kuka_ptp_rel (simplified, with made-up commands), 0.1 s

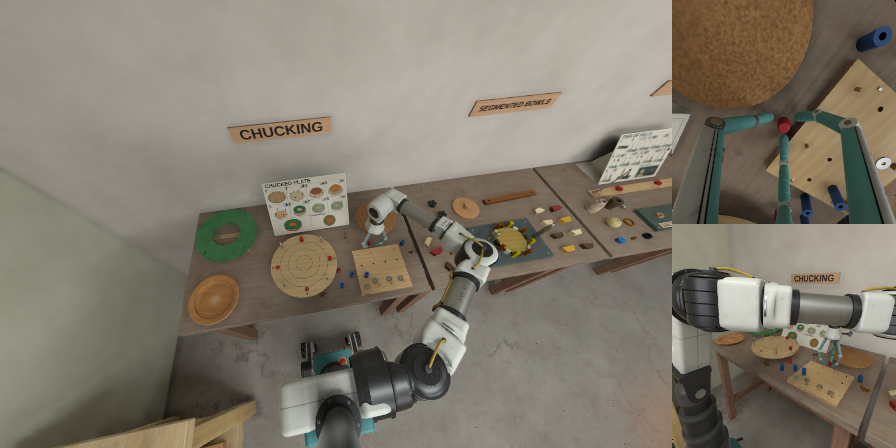R joints 87 54 -93 87 -94 82 29, 564 -273 10, 0 0 -100, -100 -9 0, 37, tips 0 -25 200, 21 13 200, -21 12 200. Torso joints 329. Base. Head -10 58. Camera 91 -21 1005, 52 -9 -85, -17 -98 0

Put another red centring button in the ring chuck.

GRIP(23.8)
SET_thumb({thumb_x 0.0, thumb_y 6.0, thumb_z 0.0})
SET_index({index_x -5.0, index_y -2.0, index_z 0.0})
SET_middle({middle_x 5.0, middle_y -2.0, middle_z 0.0})
